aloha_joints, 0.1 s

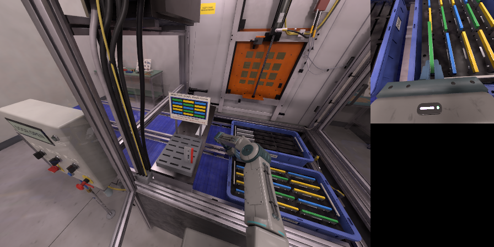R joints 7 79 38 57 -85 90 -45, 709 -53 869, -4 -76 -65, -100 5 0, 9. Torso joints 587. Base. Head 16 35. Camera 8 175 1615, 78 23 -58, 28 -96 0
[0.117, 1.377, 0.666, 0.990, -1.482, 1.577, -0.777, 0.08, 0.587, 0.000, 0.000, 0.000, 0.280, 0.619]

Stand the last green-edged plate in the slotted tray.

[0.119, 1.383, 0.664, 0.986, -1.480, 1.577, -0.773, 0.00, 0.587, 0.000, 0.000, 0.000, 0.279, 0.619]
